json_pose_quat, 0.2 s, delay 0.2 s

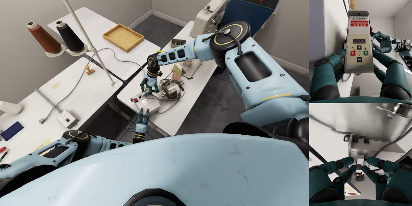R 479 -43 117, -17 29 -94, -86 -51 0, 24, tips 19 -20 109, 19 20 109, -19 10 132, -19 -17 134. L 365 -5 68, 93 -38 6, -6 -1 100, 49, tips 19 29 130, 19 -36 131, -19 -36 131, -19 29 131. Base. Head -12 65. Camera 115 -13 715, 42 -9 -90, -21 -98 0
{"right": {"position": [0.479, -0.043, 0.117], "rotation": [0.082, -0.856, 0.488, 0.149], "gripper": 0.024, "thumb": [0.019, -0.020, 0.109], "index": [0.019, 0.020, 0.109], "middle": [-0.019, 0.010, 0.132], "ring": [-0.019, -0.017, 0.134]}, "left": {"position": [0.365, -0.005, 0.068], "rotation": [0.596, 0.576, 0.374, 0.416], "gripper": 0.049, "thumb": [0.019, 0.029, 0.130], "index": [0.019, -0.036, 0.131], "middle": [-0.019, -0.036, 0.131], "ring": [-0.019, 0.029, 0.131]}, "base": [0.000, 0.000, 0.000], "head": [-0.208, 1.127]}

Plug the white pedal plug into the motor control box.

{"right": {"position": [0.479, -0.044, 0.115], "rotation": [0.106, -0.851, 0.483, 0.175], "middle": [-0.019, 0.000, 0.128], "ring": [-0.019, -0.008, 0.131]}, "left": {"position": [0.365, -0.004, 0.070], "rotation": [0.602, 0.569, 0.370, 0.421], "gripper": 0.034, "thumb": [0.019, 0.010, 0.125], "index": [0.020, 0.001, 0.120], "middle": [-0.020, 0.002, 0.120], "ring": [-0.018, -0.003, 0.117]}}
